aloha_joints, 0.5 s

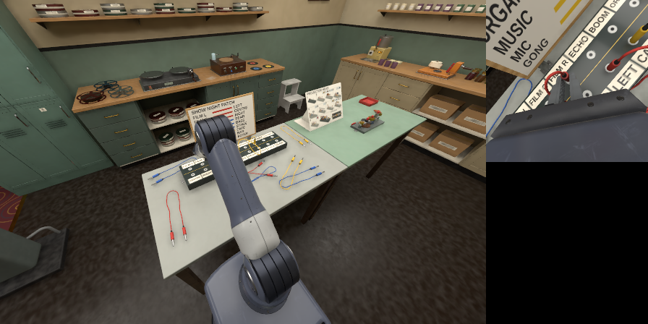R joints 3 60 69 -51 26 75, 720 -108 95, 51 -37 -77, -59 -81 -1, 13. Torso joints 584. Base. Head -31 45. Camera 11 111 762, 60 -37 -71, -52 -85 0
[0.048, 1.039, 1.196, -0.889, 0.461, 1.311, 0.11, 0.584, 0.000, 0.000, 0.000, -0.549, 0.787]

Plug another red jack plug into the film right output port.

[0.048, 1.062, 1.189, -0.898, 0.456, 1.323, 0.00, 0.583, 0.000, 0.000, -0.001, -0.548, 0.788]
